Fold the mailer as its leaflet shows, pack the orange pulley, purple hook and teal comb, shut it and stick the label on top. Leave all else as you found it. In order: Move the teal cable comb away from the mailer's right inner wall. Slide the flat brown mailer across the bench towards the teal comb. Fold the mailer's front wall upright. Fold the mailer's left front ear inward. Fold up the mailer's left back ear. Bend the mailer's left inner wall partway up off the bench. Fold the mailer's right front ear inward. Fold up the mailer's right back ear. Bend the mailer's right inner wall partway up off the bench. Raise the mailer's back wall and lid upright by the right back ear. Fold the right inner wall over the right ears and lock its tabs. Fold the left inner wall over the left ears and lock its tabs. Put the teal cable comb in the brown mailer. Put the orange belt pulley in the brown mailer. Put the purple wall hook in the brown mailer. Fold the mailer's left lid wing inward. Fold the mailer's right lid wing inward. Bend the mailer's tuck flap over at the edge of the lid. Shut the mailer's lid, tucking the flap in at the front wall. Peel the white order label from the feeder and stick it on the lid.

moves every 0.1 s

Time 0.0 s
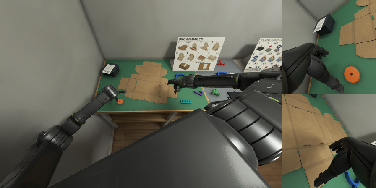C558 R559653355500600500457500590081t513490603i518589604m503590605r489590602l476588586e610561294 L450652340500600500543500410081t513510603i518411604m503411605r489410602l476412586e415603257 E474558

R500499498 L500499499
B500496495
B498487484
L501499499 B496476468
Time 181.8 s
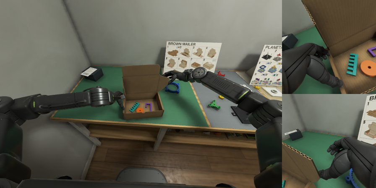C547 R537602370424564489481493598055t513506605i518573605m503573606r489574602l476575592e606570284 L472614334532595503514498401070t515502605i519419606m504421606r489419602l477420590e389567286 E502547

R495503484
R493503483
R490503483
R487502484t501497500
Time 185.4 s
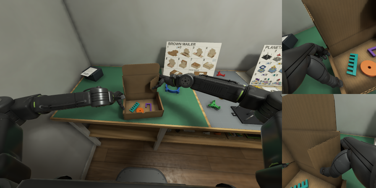C547 R516600358424564489480493598020t512515604i518547605m503547604r489544602l477546592e605562287 L472614334532595503514498401070t515502605i519419606m504421606r489419602l477420590e389567286 E502547

Rt501511498i500492498m500496499r500496500l500496500
Rt501512498i500491498m500495499r500495500l500496500
Rt500512498i500491498m500495499
Rt500511498i499491498m500495500r501496498
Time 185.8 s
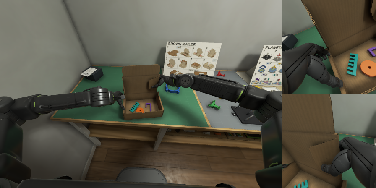C547 R516600358424564489481493598006t512523603i518541605m503541604r489539603l477541592e605562287 L472614334532595503514498401070t515502605i519419606m504421606r489419602l477420590e389567286 E502547

Rt500511498i499491497m500495500r501496498
Rt500512497i498490496m500495499r501496498l500499500
Rt500511498i499492497r501497499
Rt500508498i500495498m501497499r501499500
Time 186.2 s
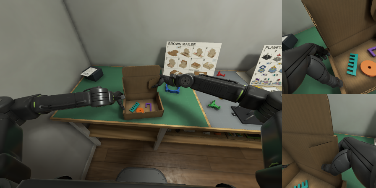C547 R516600358424564489481493598004t512522604i516539604m503539605r489538602l477540592e605562287 L472614334532595503514498401070t515502605i519419606m504421606r489419602l477420590e389567286 E502547

Rt500507498
Rt499507499i500497499m501498500
Rt499505499i500498499
Rt499504500i500499500m500499500r500500499
R501502499t500501500r499500500
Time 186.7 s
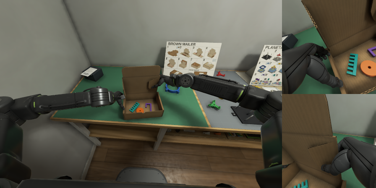C547 R516600358424564489481493598005t512521605i518538604m504538606r490538602l477540592e605562287 L472614334532595503514498401070t515502605i519419606m504421606r489419602l477420590e389567286 E502547

R501502497t500500499i500501500m500501499r500501500
R503502495t500499499m500502499r500501500l500502500
R505502495t500499500i500502501m500502500r501502500l500503500
R509502494t500499500i500503501m500502500r500503500l500503500
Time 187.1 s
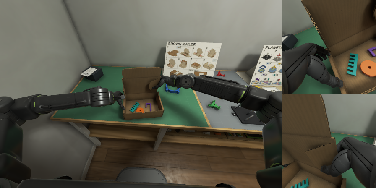C547 R517600357424564489481493598011t512518604i518540605m504541605r490540602l477541592e606562286 L472614334532595503514498401070t515502605i519419606m504421606r489419602l477420590e389567286 E502547

R513503494t500497500i500507501m500507500r500508501l500506500
R517503495t501493500i500521500m500520501r500515499l500516500
R522504497t501488499i500526496m500523499r500528499l500521500
R525504499t501482498i499530493m500520497r500529496l501519501
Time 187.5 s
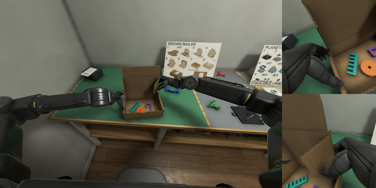C547 R522601355424564489481493598037t512510605i518559606m504560606r490558603l476556592e609563283 L472614334532595503514498401070t515502605i519419606m504421606r489419602l477420590e389567286 E502547

R530504502t500483499i499523496m500517498r501522498l500520499
R535503504t500485499i500513501m500516500r500513500l500516497
R538499506501500499500t500492500i500509503m500516501r500512501l501512496e511504485
R530485506505502494500m500514501r500507501l500512494
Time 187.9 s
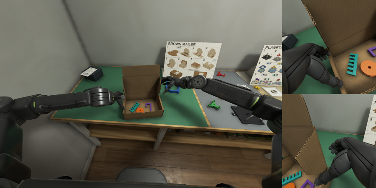C547 R532601355424564490481493598080t513490603i517584604m504581605r490583602l477577591e613566277 L472614334532595503514498401070t515502605i519419606m504421606r489419602l477420590e389567286 E502547

R517469506509503489500r500505500
R505457505512504485500i500503500r500504500
R497452505514504483500
R491452504515503482500
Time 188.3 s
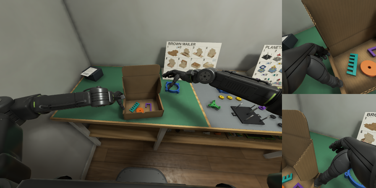C547 R536592357432573498482486597081t513490603i517588604m504590606r490589602l477585588e615557276 L472614334532595503514498401070t515502605i519419606m504421606r489419602l477420590e389567286 E502547

R485453504516502481500
R480456504516500481500
R476458503516499481500
R473459503516499482500e484474515
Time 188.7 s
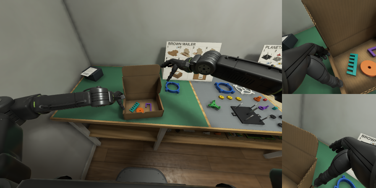C547 R531576358450586515479472594081t513490603i518589604m504590606r490590602l477585587e612547279 L472614334532595503514498401070t515502605i519419606m504421606r489419602l477420590e389567286 E502547

R471461503516499482500e481472516
R465468503516498482500
R459478503515498481500
R451495504514497482500
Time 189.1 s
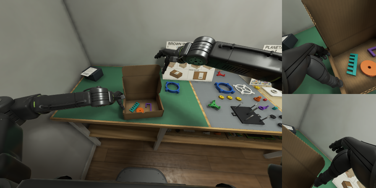C547 R523566359466590528471462588081t513490603i518589604m504590606r490590602l477585587e605539285 L472614334532595503514498401070t515502605i519419606m504421606r489419602l477420590e389567286 E502547

R448510504512497484500
R459525504508497488500e468502526
R474533502504498493500e479509518
R489533500501499496500
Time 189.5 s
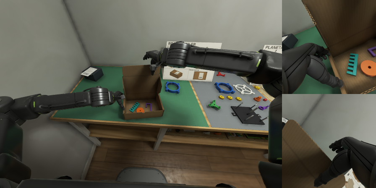C547 R508570360481590538461457582081t513490603i518589604m504590606r490590602l477585587e595538293 L472614334532595503514498401070t515502605i520419606m504421606r489419602l477420590e390567286 E502547

R497528496
R501522485501500501500
R503519473503500502500
R504517464505500503500
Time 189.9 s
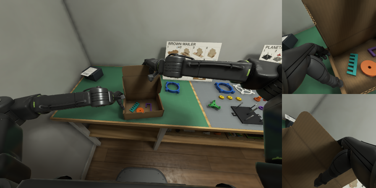C547 R508578356481590539461456581081t513490603i518589604m504590606r490590602l477585587e596543294 L472614334532595503514498401070t515502605i519419606m504421606r489419602l477420590e389567286 E502547

R504516461506500503500e517518490
R502517466509500505500e516521491
R501517473513500506500
R499518485517500509500
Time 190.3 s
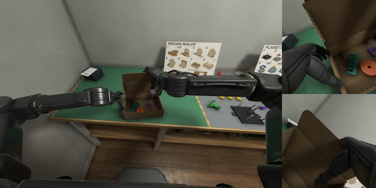C547 R508581345478585549463447576081t513490603i518589604m504590606r490590602l477585587e601549291 L472614334532595502514498401070t515502605i519418606m504421606r489419602l477420590e389567286 E502547

R497519497519500510500
R496519507521499512500
R495521515521499512500
R495521519522499513500 Lt498494501
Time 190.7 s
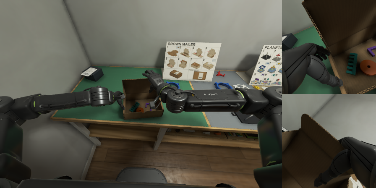C547 R507585345470569566470427562081t513490603i518589604m504590606r490590602l476585587e602562290 L472614334532595502514497401069t515501605i519417605m504421606r489419602l477420590e389567287 E502547

R495517520522499513500e493544497 Lt498495500i498505500
R496515519523499512500e490541497
R496514519522499511500e488537498 Lt498493501
R497512514516499508500e489527499 Lt498494501
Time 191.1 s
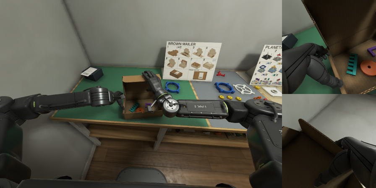C547 R505588350462546580480411541081t513490603i518589604m504590606r490590602l477585587e600575289 L472614334532595502514498401070t515502604i519418605m504421606r489419602l477420590e389567286 E502547

Lt498496501i498503501m500499500
R499505505
Lt498497501
Lt497498500i498502500
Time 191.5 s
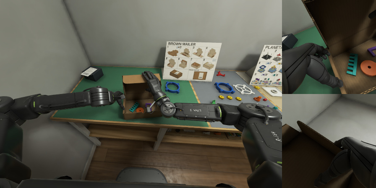C547 R505589352460538583483408534081t513490603i518589604m504590606r490590602l477585587e598579289 L472614334532595502514498401070t515502605i519419605m504420606r489419602l477420590e389567286 E502547

Lt497497500
Lt498494501i498503501m500501500
R500496501497501499500 Lt498495501
R502484495490501496500 Lt498496501i498502501m499500500
R502470489484500493500e510463503 Li498502500m500499500
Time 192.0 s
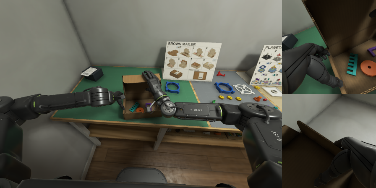C547 R505587351461541582482409537081t513490603i518589604m504590606r490590602l477585587e599577289 L472614334532595503514498401070t515502605i519419606m504421606r489419602l477420590e389567286 E502547

R500460484480500491500e510451505 Lt498495500i498503500
R497455481478499490500e504441507 Lt498493501m500501500
R494452480477499489500e499436507 Lm500501500e503510501
R492451480477499488500e494431506 Lt498495501
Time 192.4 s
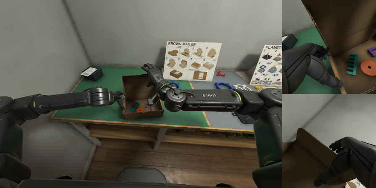C547 R505574345466562571474422556081t513490603i518589604m504590606r490590602l477585587e601560291 L472614334532595502514498401070t515503605i519419605m503421606r489419602l477420590e389567286 E502547

R491452482477500488500 Li498502501m500499500
R487458494476500488500 Lt497497500
R482469515476500489500 Li498502500
R476483535477500490500
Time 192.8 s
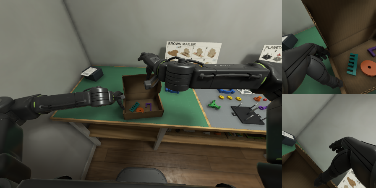C547 R501561342476582553465442573081t513490603i518589604m504590606r490590602l477585587e596540293 L472614334532595503514498401071t515503604i519419606m503420606r489419602l477420590e389568286 E502547

R473498548479500491500
R472511552482500492500e453488522
R474523550486500494500e456499521 Lt498497501i498501501
R480526541490500496500
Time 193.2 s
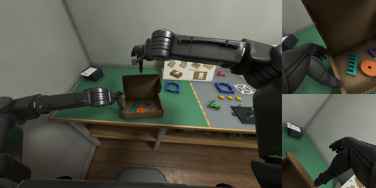C547 R493562356484593534460463584081t513490603i518589604m504590606r490590602l477585587e582535299 L472614334532595503514498401071t515503604i519419605m503420606r489419602l477420590e389568286 E502547

R488521527 Lt497497501
Lt497498500
Lt497497501i498501500
Lt497495501i498502500
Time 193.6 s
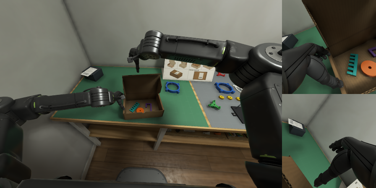C547 R490567362486595529459468585081t513490603i518589604m504590606r490590602l477585587e576536302 L472614334532595503514499401071t515503604i520419606m503420606r489419602l477420590e389568286 E502547

hold
Lt497493501m500501500
Li498503501
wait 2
Lt497492501i498504500
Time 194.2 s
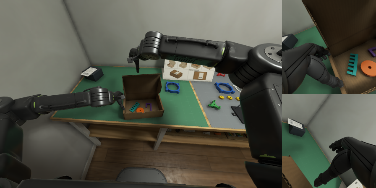C547 R490567362486595529459467585081t513490603i518589604m504590606r490590602l477585587e576537302 L472614334532595503514498401070t515503605i520419606m503421606r489419602l477420590e389568286 E502547

Lt497491501
Lm500501500
Lt497492501
Li498504501
Lt497494501i498503501m500499500
Lt497495501
Lt497496500i498502500
Lt497495500i498503500
Lt497492501i498504501m500501500
Lt497493501i498503501
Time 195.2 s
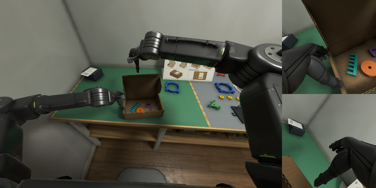C547 R490567362486595529459467585081t513490603i518589604m504590606r490590602l477585587e576537302 L472614334532595503514498401070t515503605i520419605m503421606r489419602l477420590e389568286 E502547

Lt497494501m500500499
Lt497495500i498502500
Lt497496500m500499500
hold
Lt497497501
Li498501500m500499500
hold
hold
Lt497497500
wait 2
Lt497498501
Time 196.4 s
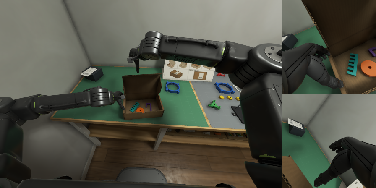C547 R490567362486595529459467585081t513490603i518589604m504590606r490590602l477585587e576537302 L472614334532595503514498401072t515503604i520419605m503420605r489419602l477420590e389568286 E502547

hold
hold
hold
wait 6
R500512502499500500500
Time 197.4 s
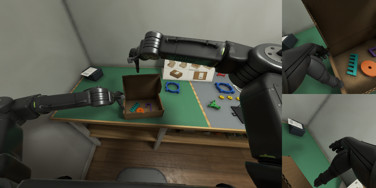C547 R490567362486595529459467585081t513490603i518589604m504590606r490590602l477585587e576537302 L472614334532595502514498401071t515503605i520419605m503419605r489419602l477420590e389568286 E502547

R501521500
R502524490497500499500
R503520478496500498500
R503517470493500496500e506497497
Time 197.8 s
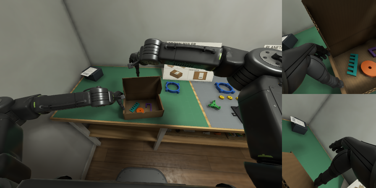C547 R490573360487595527459470586081t513490603i518589604m504590606r490590602l477585587e577539302 L472614334532595503514498401072t515504605i520420605m503419605r489419602l477420590e389568286 E502547

R503518468490500495500t500499500
R502521469487500494500
R502524471485500493500
R502527472485500493500
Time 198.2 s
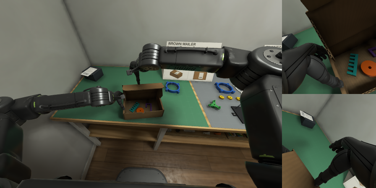C547 R491579349493599515458483589081t512491604i518589604m504590606r490590602l477585587e578538302 L472614334532595502514498401071t516503605i520419605m503419605r489419602l477420590e389568286 E502547

R502528474484500492500
R502530475484500492500t500498499
R502530476485500493500
R503529472488500495500e497505502
